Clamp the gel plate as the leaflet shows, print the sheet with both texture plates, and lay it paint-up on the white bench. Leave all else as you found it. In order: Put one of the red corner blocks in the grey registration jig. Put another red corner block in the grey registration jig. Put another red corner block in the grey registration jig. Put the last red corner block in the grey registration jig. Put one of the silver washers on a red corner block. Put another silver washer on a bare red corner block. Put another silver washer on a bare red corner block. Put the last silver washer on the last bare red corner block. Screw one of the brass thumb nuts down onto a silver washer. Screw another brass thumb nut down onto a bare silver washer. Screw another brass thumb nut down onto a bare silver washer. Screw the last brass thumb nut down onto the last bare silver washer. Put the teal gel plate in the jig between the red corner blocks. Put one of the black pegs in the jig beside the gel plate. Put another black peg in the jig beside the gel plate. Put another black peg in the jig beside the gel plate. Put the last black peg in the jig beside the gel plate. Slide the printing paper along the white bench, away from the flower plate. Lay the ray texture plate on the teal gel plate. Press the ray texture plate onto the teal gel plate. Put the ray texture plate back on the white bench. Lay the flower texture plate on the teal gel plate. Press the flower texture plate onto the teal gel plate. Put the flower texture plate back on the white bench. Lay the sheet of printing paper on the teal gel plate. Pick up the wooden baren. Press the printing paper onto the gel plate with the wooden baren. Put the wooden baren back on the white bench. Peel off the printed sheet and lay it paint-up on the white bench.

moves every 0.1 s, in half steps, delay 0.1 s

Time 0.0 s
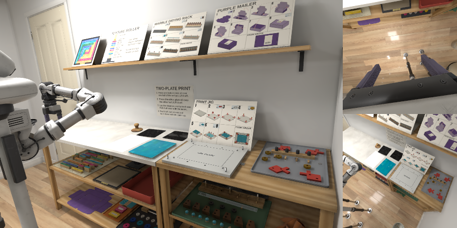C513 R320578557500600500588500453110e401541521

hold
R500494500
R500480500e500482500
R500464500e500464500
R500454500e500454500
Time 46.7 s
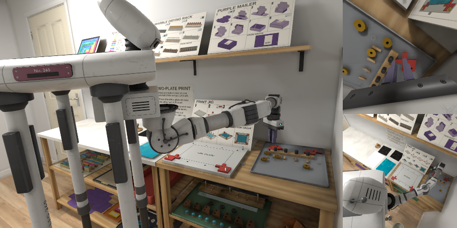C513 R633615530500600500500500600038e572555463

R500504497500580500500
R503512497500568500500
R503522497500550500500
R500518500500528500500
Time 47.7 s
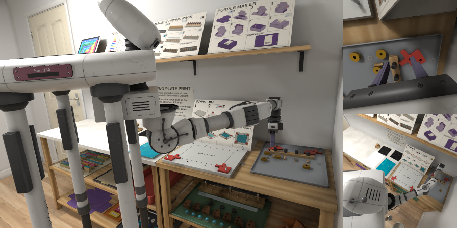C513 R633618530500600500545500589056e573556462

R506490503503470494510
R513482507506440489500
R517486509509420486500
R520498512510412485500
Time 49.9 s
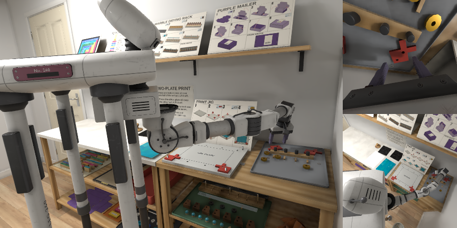C513 R643622539501594535400500502066e573566461

R500532511
R500516506
hold
hold
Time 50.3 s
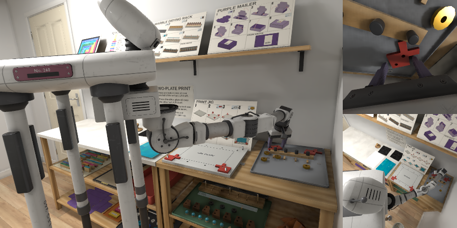C513 R643627541501594535400500503066e572568463

R500500500500500500460
R500500500500500500460
R500500500500500500460
R500500500500500500460
R500500500500500500490
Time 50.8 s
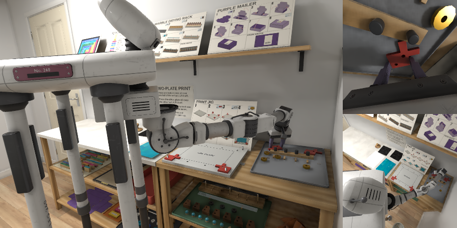C513 R643627541501594535400500503049e572568463

R500500500500500500490
R500500500500500500490
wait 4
R500482500
R497460494
R484436477
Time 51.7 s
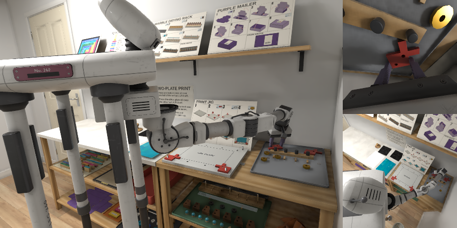C513 R642621540501594534400500503049e573566462

R467428457500502500500
R450444442500512500500
R436470433500520500500
R425488430500524500500
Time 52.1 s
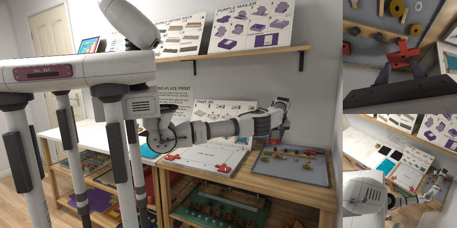C513 R631612528506594534401501513049e577559436

R418494432501526501500
R411496447501530501500
R402498467500534503500
R400502499500536503500
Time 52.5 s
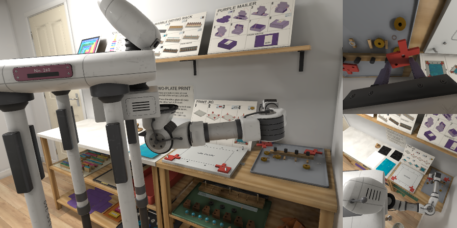C513 R614611518512594533405501532049e574553415

R403504532499536501500
R414510552499532501500
R427514559500526500500
R442520558
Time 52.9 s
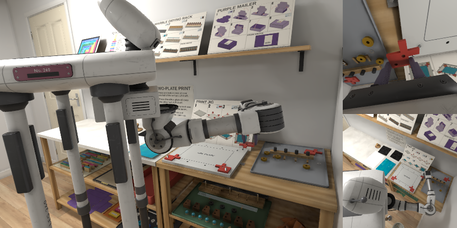C513 R596613527518594529416500554049e575547421

R456524553500504500500
R477518533
R491506514
hold
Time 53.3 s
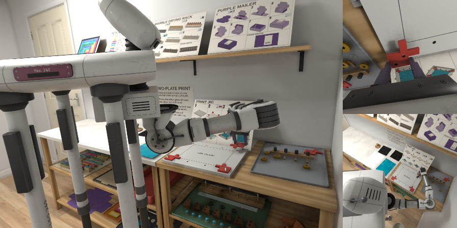C513 R590617535519594528417500555049e576548428

hold
hold
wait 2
R503504500500502500500
R503506500
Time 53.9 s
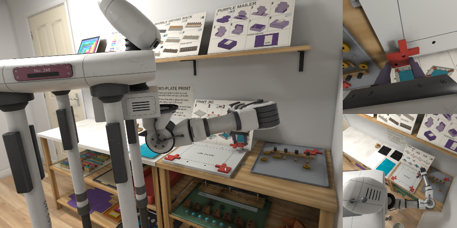C513 R590617535519594528417500556049e576548428

R503506500
hold
hold
hold
R499508501
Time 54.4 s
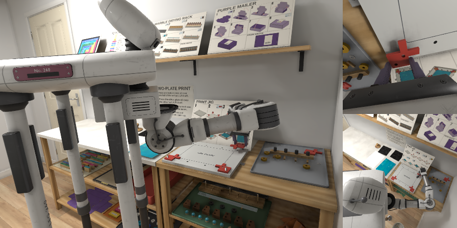C513 R590618535519594528417500556049e576549429

R499516501
R499522501
R500522500
R499520499
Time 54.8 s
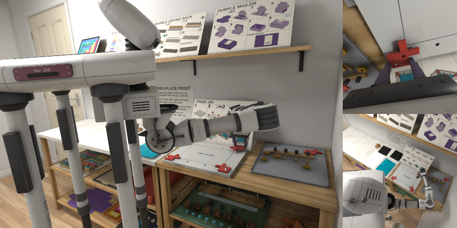C513 R590622535519594528417500556049e576551429

R500516500
R500510500
hold
hold
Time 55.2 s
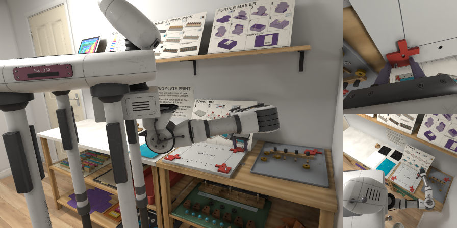C513 R590624535519594528417500556049e576552429

R500502500500500500515
hold
hold
hold
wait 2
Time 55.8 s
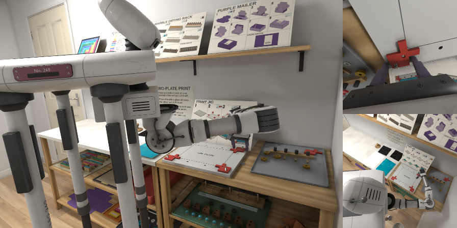C513 R590624535519594528417500556064e576552429

hold
hold
R500480500
R499458496500500500503
R498438474
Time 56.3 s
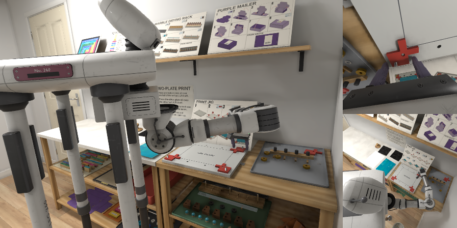C513 R590618534519594528417500556064e576550428

R504432452
R537450443
R571476444
R589490445
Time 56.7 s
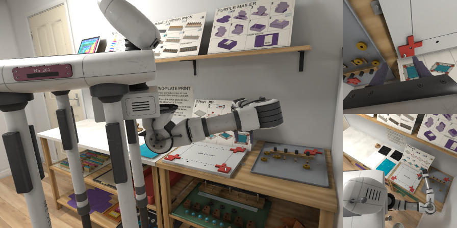C513 R600609522519594528417500556067e574545418

R592494448
R593496453
R597500457
R600504465503502497500
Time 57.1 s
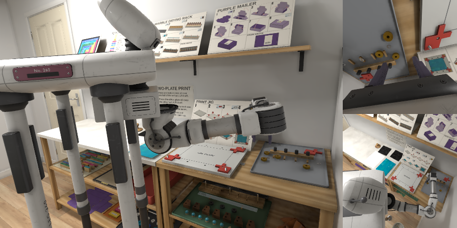C513 R620609512519594529417500556067e573548412

R602506474506506494500
R605510483509510492500
R606512490512510489500
R606514495512510489500
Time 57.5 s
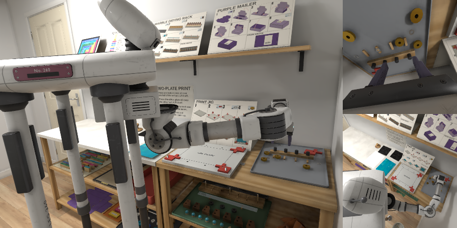C513 R640610509525591533420500560067e574554415

R608516500512512489500
R606518504512512489500
R605520505512510489500
R596526513510508490500
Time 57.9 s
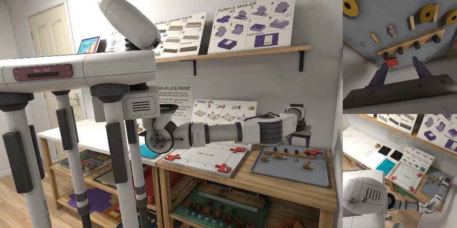C513 R663614509534586538425500566067e577561425

R579532522
R545524518503502497500
R517508509
hold
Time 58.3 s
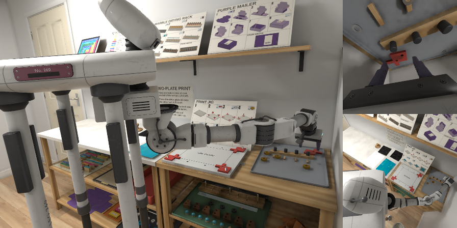C513 R674618512536584540426499568067e577566438

hold
hold
hold
hold
R507520510
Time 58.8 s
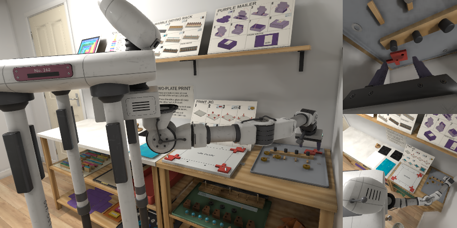C513 R673618512537584540426500568067e577566438

R517540520
R518546522
R514534514
R507516507
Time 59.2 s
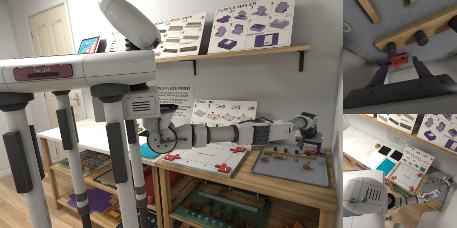C513 R676625516536584540426500568067e576571449

hold
hold
R500500500500500500460
R500500500500500500460
R500500500500500500460
